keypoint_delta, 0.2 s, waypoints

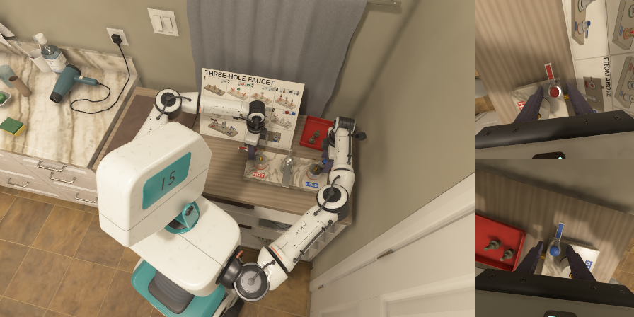R 353 1064 594, 0 100 1, -11 1 -99, 59. L 57 1064 657, 0 100 0, 31 0 95, 59. Base. Camera 1115, -1 86 50, 100 1 0

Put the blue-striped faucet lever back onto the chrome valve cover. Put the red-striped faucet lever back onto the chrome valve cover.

R500500500496499464504499535 L500499500488500462513500538 B500500500
